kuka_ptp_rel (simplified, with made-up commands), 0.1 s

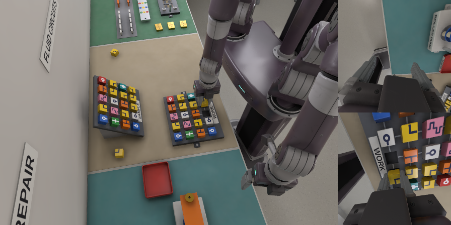R joints -43 19 37 119 0 6 -37, 251 -10 43, 0 0 -100, 98 -17 0, 29. L joints 46 11 14 124 0 31 19, 266 401 167, -1 -1 -100, 91 -42 0, 94. Torso joints 751. Base. Camera 572 498 868, -17 -52 -84, -94 34 -2

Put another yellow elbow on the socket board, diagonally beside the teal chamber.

R: PTP_REL {A1 -0.05, A2 0.63, A3 0.36, A4 -0.38, A5 0.01, A6 -0.62, A7 0.03}
R: GRIP(0.0)
